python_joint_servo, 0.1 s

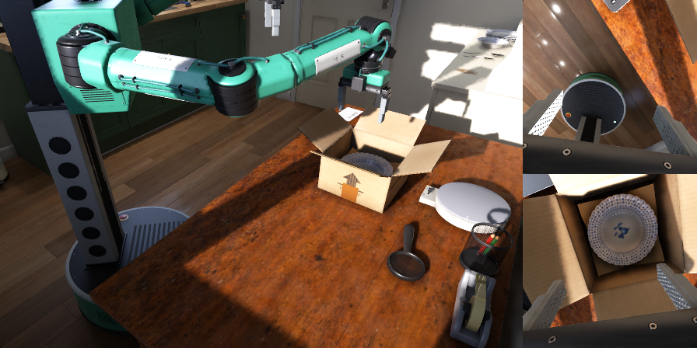R joints 87 33 -72 56 79 -98 -18, 776 -329 1006, 5 4 -100, 64 -77 0, 110. L joints 115 9 -90 78 -67 99 -109, 576 -47 1174, 0 0 -100, 0 -100 0, 110. Torso joints 596. Camera 357 -1185 1418, 13 82 -56, 99 -16 0
right.servo_j([1.517, 0.576, -1.254, 0.983, 1.387, -1.718, -0.315])
right.gripper.move(0.110)
left.servo_j([2.001, 0.156, -1.571, 1.358, -1.169, 1.721, -1.909])
left.gripper.move(0.110)
torso.move(0.596)

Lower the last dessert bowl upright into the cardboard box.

finish()
